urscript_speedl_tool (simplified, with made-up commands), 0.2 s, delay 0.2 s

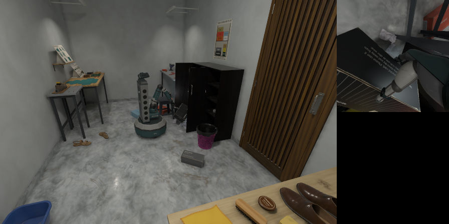R 182 1138 2657, 85 51 -15, -27 66 70, 96, tips 16 -16 121, 21 109 123, 5 107 126. Base. Camera 1460, 0 41 91, 100 0 0

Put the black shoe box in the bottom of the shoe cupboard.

speedl(in_tool([0.011, 0.054, 0.060, 0.11, -0.50, -0.51]), a=5)
rq_move(4)
set_thumb([0.000, 0.000, 0.000])
set_index([0.000, 0.000, 0.000])
set_middle([0.000, 0.000, 0.000])
set_base([0.000, 0.000, 0.00])
